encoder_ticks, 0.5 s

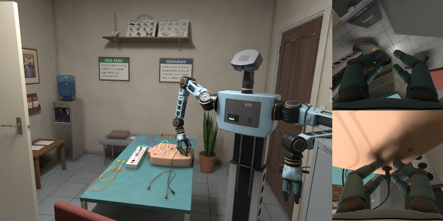R joints 43 128 -127 119 -24 28 -61, 35 -410 99, 15 43 -89, -91 40 4, 22, tips 19 -19 130, 19 19 131, -19 14 132, -19 -13 130. L joints 69 79 -82 126 -104 87 48, 368 318 208, -1 10 -99, 100 1 -1, 24, tips 19 20 131, 19 -20 131, -19 -20 131, -19 20 131. Torso joints 828. Base. Camera 1286 400 693, -77 -61 -19, -63 78 2
2534,3504,600,3406,1770,2363,1356,22,19,-19,130,19,19,131,-19,14,132,-19,-13,130,2836,2947,1118,3486,863,3039,2599,24,19,20,131,19,-20,131,-19,-20,131,-19,20,131,828,0,0,2048

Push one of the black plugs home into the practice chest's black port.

2398,3530,695,3515,1728,2231,1430,23,19,-19,131,19,19,131,-19,19,132,-19,-19,131,2835,2947,1118,3486,863,3039,2599,23,19,20,131,19,-20,131,-19,-20,132,-19,20,131,828,0,0,2048
